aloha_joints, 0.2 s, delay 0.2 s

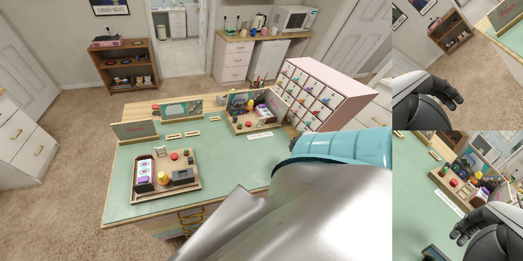R joints -40 2 85 134 68 -81 -19, 86 -533 85, 0 0 -100, 87 -49 1, 38, tips 15 20 124, 24 73 125, 7 73 125. L joints 115 85 -106 133 74 -58 33, 418 299 196, 0 -1 -100, -94 35 -1, 60, tips 15 -9 125, 24 -84 125, 7 -84 125. Torso joints 318. Base. Head -42 47. Camera 123 -53 533, 51 -46 -73, -67 -74 0
[2.004, 1.482, -1.848, 2.319, 1.286, -1.006, 0.576, 0.62, 0.015, -0.009, 0.125, 0.024, -0.084, 0.125, 0.007, -0.084, 0.125, -0.706, 0.036, 1.489, 2.331, 1.184, -1.416, -0.340, 0.39, 0.015, 0.020, 0.124, 0.024, 0.073, 0.125, 0.007, 0.073, 0.125, 0.318, 0.000, 0.000, 0.000, -0.735, 0.822]

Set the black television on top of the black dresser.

[2.004, 1.482, -1.848, 2.319, 1.286, -1.006, 0.576, 0.62, 0.015, -0.010, 0.125, 0.024, -0.084, 0.125, 0.007, -0.083, 0.125, -0.683, 0.004, 1.439, 2.299, 1.141, -1.375, -0.389, 0.21, 0.015, 0.031, 0.124, 0.024, 0.065, 0.125, 0.006, 0.064, 0.125, 0.318, 0.000, 0.000, 0.000, -0.736, 0.822]
